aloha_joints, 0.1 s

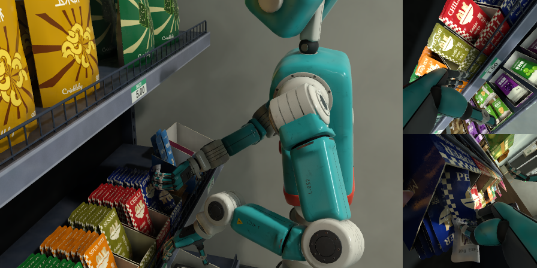R joints 33 33 -65 100 -17 -17 -41, 387 2 116, 98 12 -15, -16 95 -28, 0, tips 11 29 80, 14 37 84, 3 36 83, -9 29 80, -18 30 72. L joints -25 33 -2 132 10 -60 27, 245 191 67, 0 0 -100, -100 0 0, 63, tips 10 8 81, 14 -69 82, 3 -70 83, -8 -70 80, -19 -69 68. Torso joints 255. Camera 16 866 657, 26 -88 -40, -96 -28 0
[-0.432, 0.574, -0.035, 2.304, 0.181, -1.042, 0.463, 1.00, 0.010, 0.008, 0.081, 0.014, -0.069, 0.082, 0.003, -0.070, 0.083, -0.008, -0.070, 0.080, -0.019, -0.069, 0.068, 0.573, 0.568, -1.134, 1.749, -0.303, -0.298, -0.718, 0.00, 0.011, 0.029, 0.080, 0.014, 0.037, 0.084, 0.003, 0.036, 0.083, -0.009, 0.029, 0.080, -0.018, 0.030, 0.072, 0.255]

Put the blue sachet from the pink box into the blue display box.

[-0.431, 0.574, -0.036, 2.303, 0.182, -1.043, 0.463, 1.00, 0.010, 0.008, 0.081, 0.014, -0.069, 0.082, 0.003, -0.070, 0.083, -0.008, -0.070, 0.080, -0.019, -0.069, 0.068, 0.516, 0.519, -1.088, 1.653, -0.365, -0.221, -0.719, 0.01, 0.011, 0.038, 0.076, 0.013, 0.026, 0.079, 0.002, 0.032, 0.081, -0.009, 0.030, 0.080, -0.018, 0.030, 0.072, 0.255]
